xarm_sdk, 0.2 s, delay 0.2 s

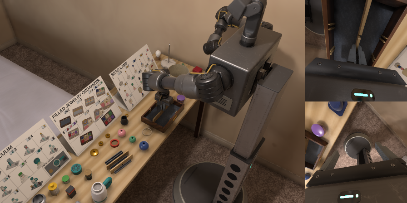R 280 -268 181, 0 0 -100, -58 -81 0, 110. L 458 21 65, 0 0 -100, 100 8 0, 5. Base. Camera -267 1065 1410, 43 -56 -71, -78 -62 1
right.set_servo_cartesian([279.8, -267.6, 181.5, -179.9, 0.0, -35.7])
right.set_gripper_position(850)
left.set_servo_cartesian([457.9, 21.2, 64.5, 179.9, 0.2, 94.3])
left.set_gripper_position(36)
base.move(0.0, 0.0, 0.0)

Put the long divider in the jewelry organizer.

right.set_servo_cartesian([279.7, -267.4, 181.5, -179.9, 0.0, -35.7])
left.set_servo_cartesian([458.3, 20.8, 54.7, 179.9, 0.3, 94.3])
left.set_gripper_position(1)
